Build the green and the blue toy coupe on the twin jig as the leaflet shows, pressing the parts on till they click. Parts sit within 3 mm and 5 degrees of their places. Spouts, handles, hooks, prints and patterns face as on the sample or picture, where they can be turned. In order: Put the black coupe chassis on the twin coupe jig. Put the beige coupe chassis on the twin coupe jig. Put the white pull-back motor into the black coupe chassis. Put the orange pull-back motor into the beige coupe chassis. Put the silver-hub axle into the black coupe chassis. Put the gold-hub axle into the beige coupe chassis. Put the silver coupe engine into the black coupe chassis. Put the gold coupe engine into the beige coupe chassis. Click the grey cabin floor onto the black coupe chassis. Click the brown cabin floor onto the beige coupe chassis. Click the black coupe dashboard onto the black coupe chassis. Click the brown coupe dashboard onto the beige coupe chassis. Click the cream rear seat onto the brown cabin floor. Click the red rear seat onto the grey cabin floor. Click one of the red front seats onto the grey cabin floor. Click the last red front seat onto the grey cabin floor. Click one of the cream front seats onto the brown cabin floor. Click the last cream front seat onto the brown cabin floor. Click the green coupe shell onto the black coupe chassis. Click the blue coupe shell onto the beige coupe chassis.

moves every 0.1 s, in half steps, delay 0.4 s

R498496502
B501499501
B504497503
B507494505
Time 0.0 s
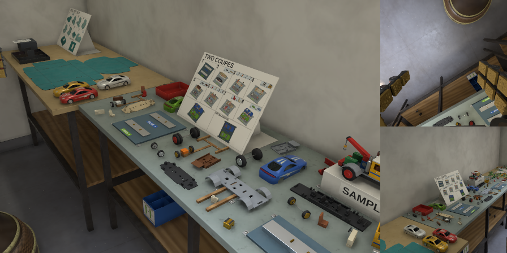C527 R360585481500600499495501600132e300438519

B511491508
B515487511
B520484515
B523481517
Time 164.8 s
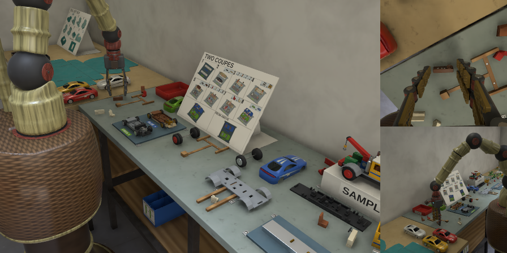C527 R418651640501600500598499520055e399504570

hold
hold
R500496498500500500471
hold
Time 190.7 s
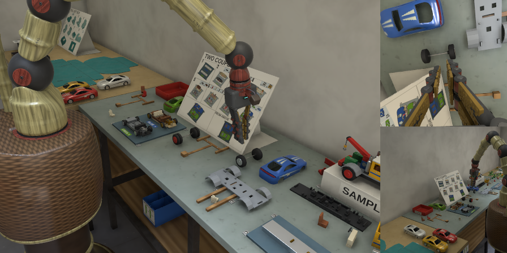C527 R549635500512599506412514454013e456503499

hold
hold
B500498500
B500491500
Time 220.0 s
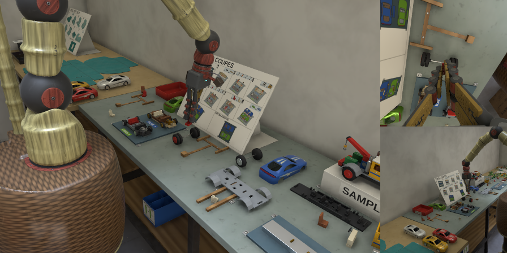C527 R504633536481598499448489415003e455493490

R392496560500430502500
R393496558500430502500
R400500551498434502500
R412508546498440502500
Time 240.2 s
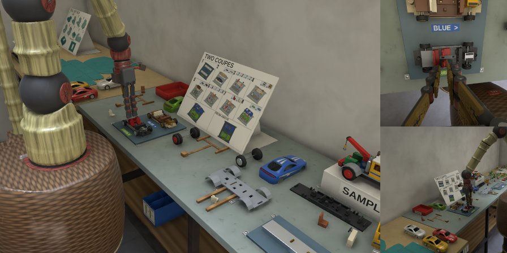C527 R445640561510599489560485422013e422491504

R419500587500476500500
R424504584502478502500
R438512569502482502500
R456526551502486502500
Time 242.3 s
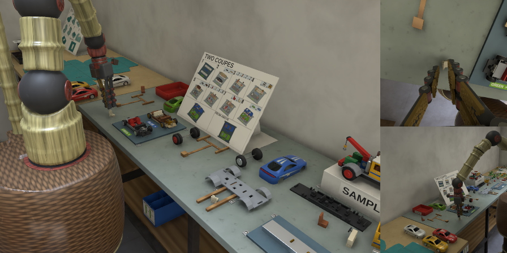C527 R417647595513599492582485446018e409502527

R500514496
R500508496
R500502496
hold
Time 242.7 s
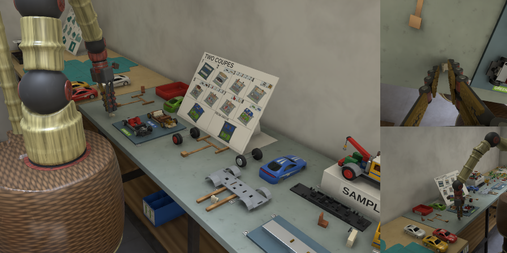C527 R417652594513599492582485446018e409504529

hold
R500496498500498500482
hold
hold
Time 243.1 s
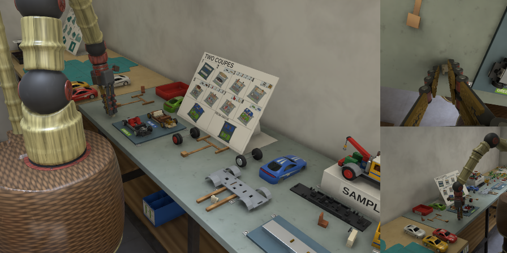C527 R418654594513599492582485445018e409506530

hold
hold
hold
hold
hold
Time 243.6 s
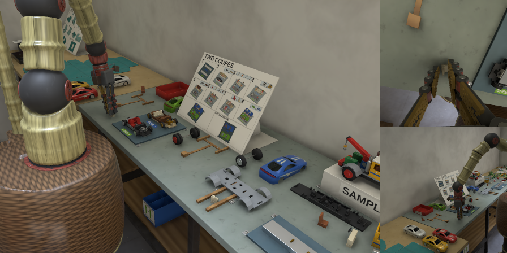C527 R418654594513599492583485446018e409506530

hold
hold
hold
hold
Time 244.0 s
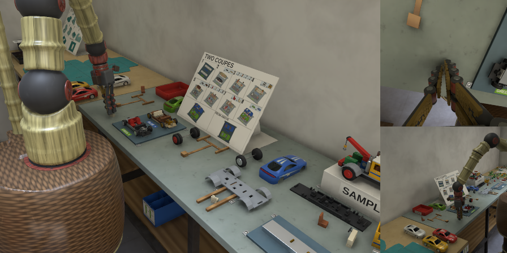C527 R418654594513599492583485446004e409506530

R500490498
R500482498
R500460498
R505438494500502500500
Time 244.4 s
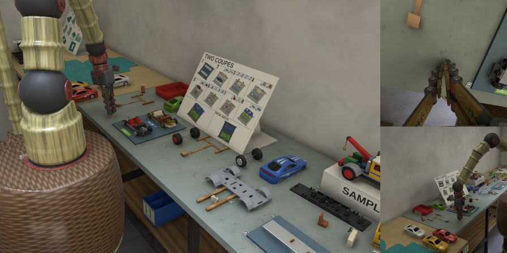C527 R418654594513599492583485446004e409506530

R519422492500504500500
R538422484500508500500
R565438477500512500500
R588458472500516500500
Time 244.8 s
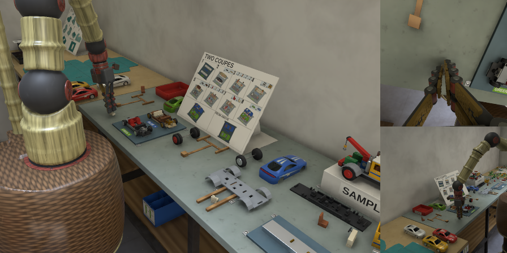C527 R418651594513599492583485446004e409504528

R611480464498522500500
R621492462498526500500
R625496460500526500500
R623498460500526498500
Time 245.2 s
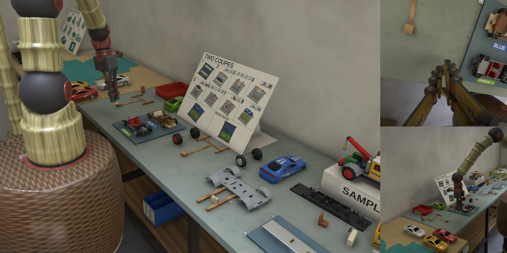C527 R425636592512599493580486442004e413496520

R611502460500522498500
R596512467498520498500
R571526476498514498500
R546536485500508498500
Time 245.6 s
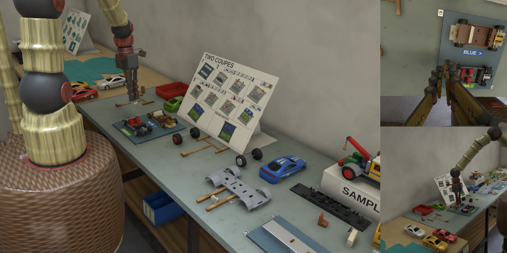C527 R448634585510599490570486430004e423494516

R521532490500504498500
R509520493
hold
hold
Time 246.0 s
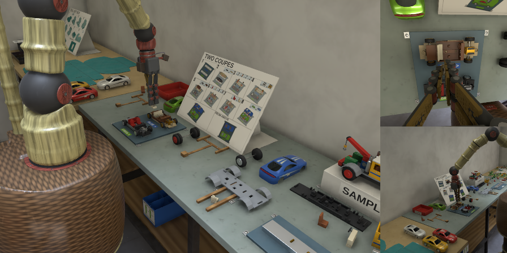C527 R468637579508599488559486421004e433496515

hold
hold
hold
hold
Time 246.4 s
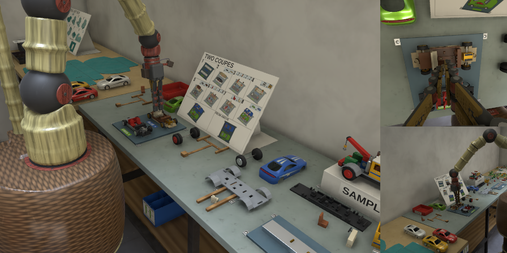C527 R471642577508599488558485420004e435499517

hold
R498502498
R498506498
R498512498500498498500
R500514498
R500514496500498498500
R500512498
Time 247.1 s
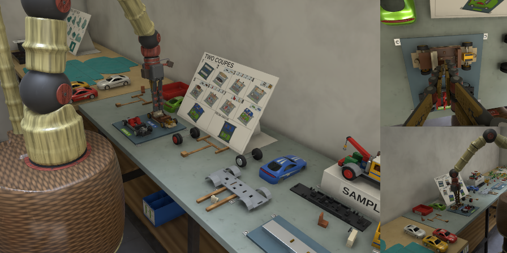C527 R471643578508599488558485420004e435499517

R498512498
R498512498
R500508496
R500504496
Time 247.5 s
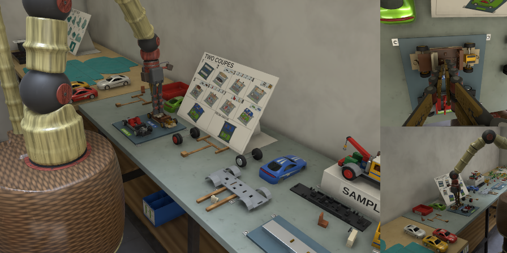C527 R471646578510599488559485420004e436500519

hold
hold
R498504496
R498510496
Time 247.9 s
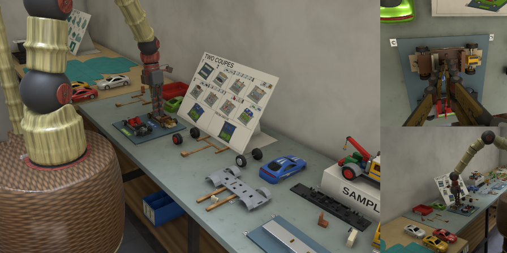C527 R471648578510599488559485420004e436502520

R498512496
R498516496
Re499526494
hold
Re499520494
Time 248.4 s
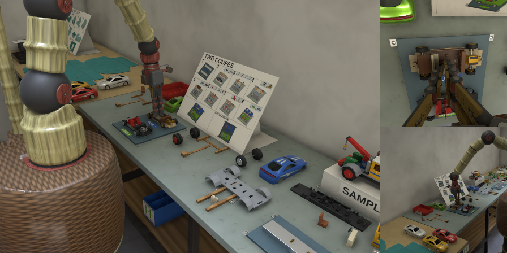C527 R471649578510599488559485420004e436502521

R498512496
R498506496
R498502496
R500498498
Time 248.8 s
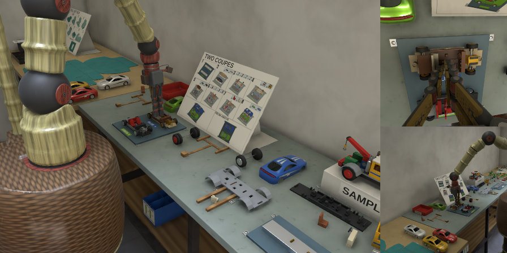C527 R471649578510599488559485420004e436503520

R500496498
hold
hold
R498496498502500500510
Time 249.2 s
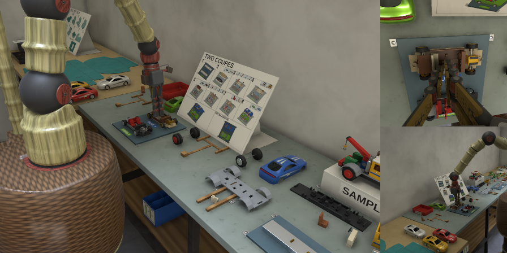C527 R471649578510599488559485420004e436503520

R498496498502500500507
hold
hold
hold
hold
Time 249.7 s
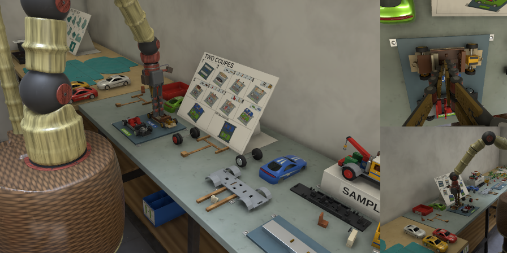C527 R471649578510599488559485420004e436503519

R500494496
R500486496
R500468496500502500500
R500446496500506500500
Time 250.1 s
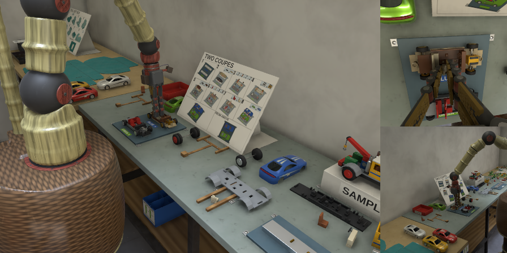C527 R471648578510599489559485420012e436503519

R503440488500514500500
R506452479500526500500
R510470467500542500500
R515486455498556500500
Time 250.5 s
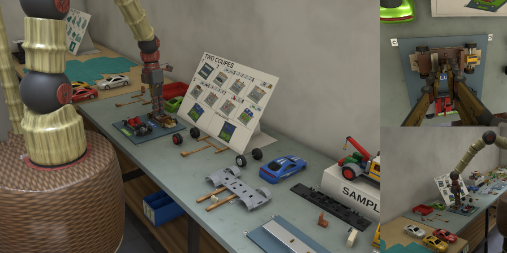C527 R471646577510599489558485420013e435502518

R519494442498564500500
R524496430500568500500
R527496421500570500500
R530496417500572500500
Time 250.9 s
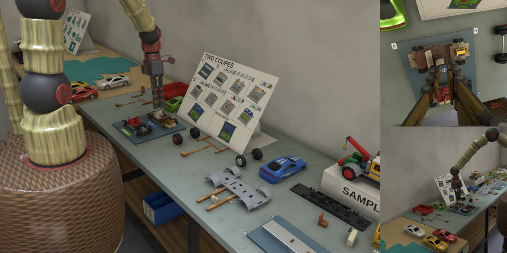C527 R472637574508599488544486411013e434497512

R530498413498572500500
R530498415498572500500
R530498413498570500500
R530496413500570500500
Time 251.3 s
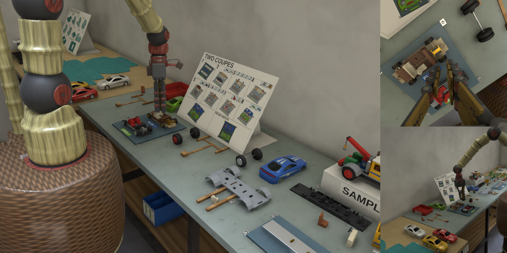C527 R477636561501599486499486401013e438494506

R530496413500570500500
R530496415498572500500
R530498415498572500500
R532498415498570500500
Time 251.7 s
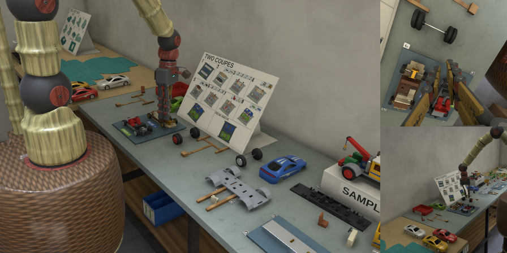C527 R483637544493599487452486414013e441492497

R530498413498570500500
R532496415498570500500
R532498415498570500500
R532496415498570500500
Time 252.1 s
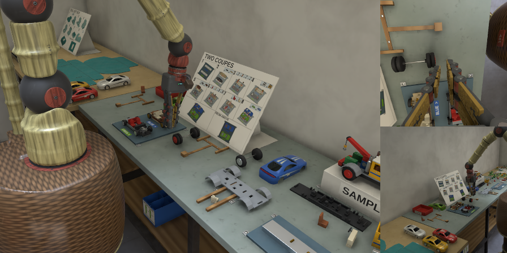C527 R489636529488599492420486442013e444490488

R532498413498570500500
R532496415498570500500
R532498415498572498500
R532496415498572498500
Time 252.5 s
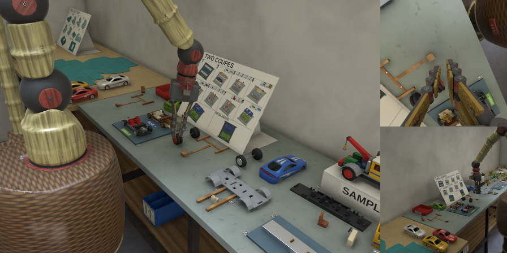C527 R496637510485599499401485494013e446489479

R532498415498570500500
R534496415498570500500
R534498415498570500500
R532498415498570500500
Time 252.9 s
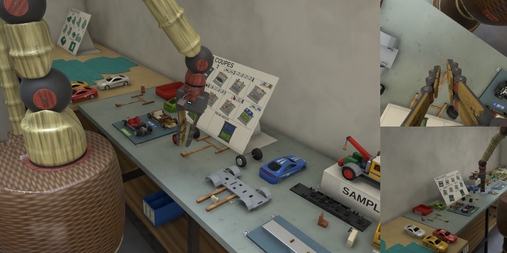C527 R502637493486599507410485542013e447488470

R532498417498570500500
R532496417496570500500
R529496419496570500500
R529498423498572500500
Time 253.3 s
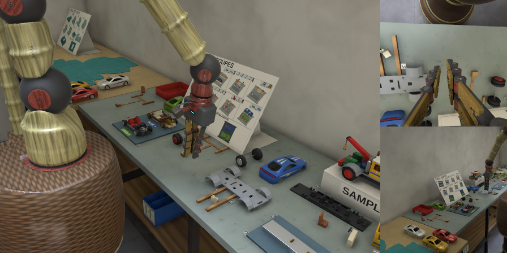C527 R509637476491599513441484579013e448488462

R526500433498570500500
R521500442498566500500
R515510455498556500500
R510524469498544500500
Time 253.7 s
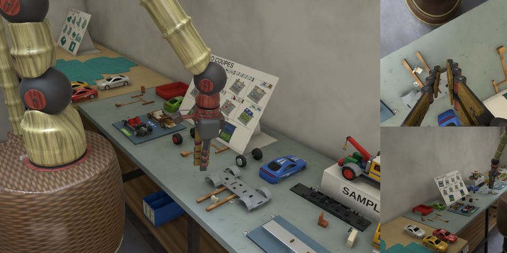C527 R515637459497599515486485598013e450488456

R506532481498530500500
R503526490498518500500
R498514496
R496504500498502498500
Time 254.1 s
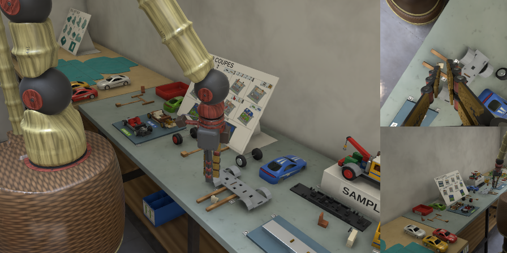C527 R520638446504599515531485594013e451489451

R496498502
hold
hold
Re494514501
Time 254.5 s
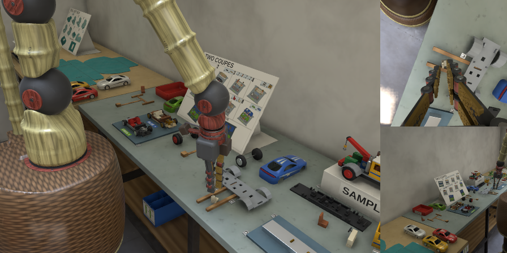C527 R521643444506599513545485588013e455491449

Re494510501
hold
hold
R500500500500500500505
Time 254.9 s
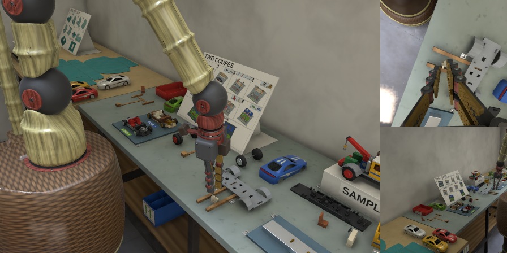C527 R521644444507599513545486588013e455491449

R500506500
R498512500
R498516500500500498500
R496518502
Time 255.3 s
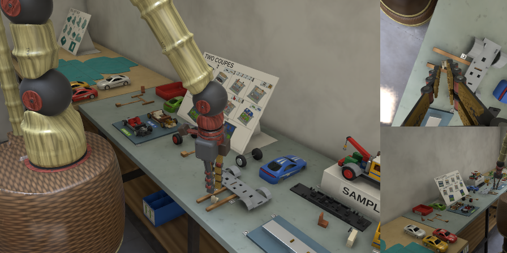C527 R521644444507599513545486588013e454492450

R498520504
R500520504
R500522504
R498518504
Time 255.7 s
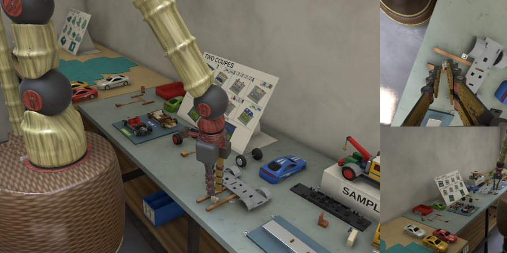C527 R521646444507599513545485588013e456494449

R498512502
hold
R498498500
hold
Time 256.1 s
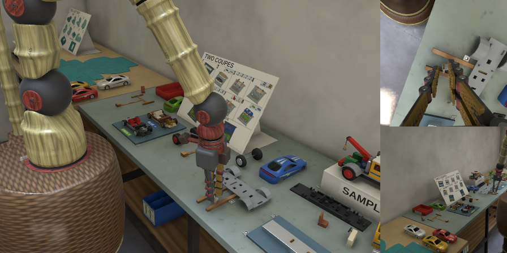C527 R522651444507599513545485588018e459496449

hold
hold
hold
R496496504
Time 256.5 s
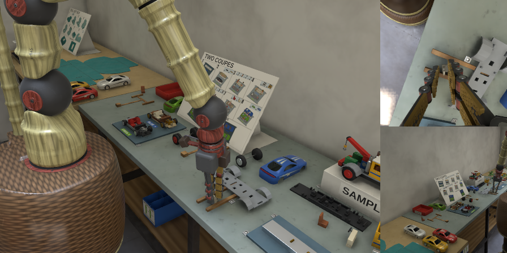C527 R522653445507599513545485588018e460497448

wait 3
R498498500498500500482
hold
R498498500500500500500
R498496500
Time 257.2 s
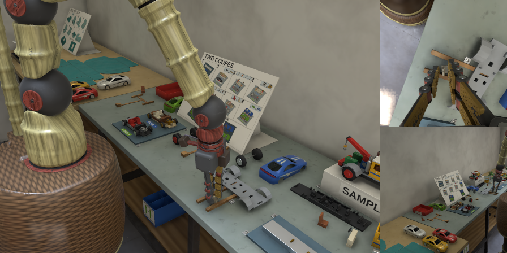C527 R521653445507599513545485588018e460497449

hold
hold
hold
hold
